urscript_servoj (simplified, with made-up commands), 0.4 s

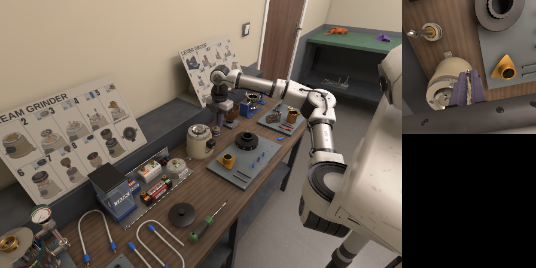R joints 71 106 -83 89 -74 97 -70, 732 -223 136, -1 0 -100, -100 1 1, 8. Torso joints 580. Base. Camera 262 440 697, 52 -60 -61, -76 -64 -2
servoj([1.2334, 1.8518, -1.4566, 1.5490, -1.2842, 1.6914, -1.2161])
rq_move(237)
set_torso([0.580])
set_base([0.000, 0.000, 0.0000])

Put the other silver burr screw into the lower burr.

servoj([1.0158, 1.8652, -1.4920, 1.3592, -1.2929, 1.7066, -1.1917])
rq_move(255)
